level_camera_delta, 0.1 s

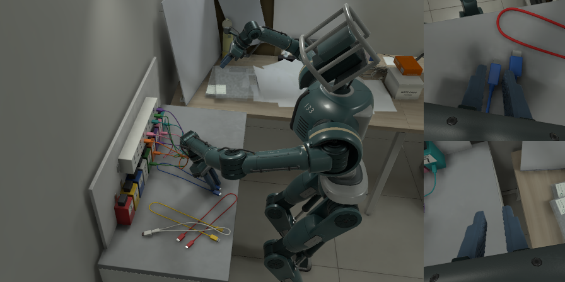R 67 915 1603, -57 82 8, 13 -1 99, 22. L 34 1158 1083, 48 82 -32, -55 0 -83, 22. Base. Camera 1175, 1 65 76, 100 -2 0

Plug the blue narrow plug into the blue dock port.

R500500500 L501502499500500500478 B500500500
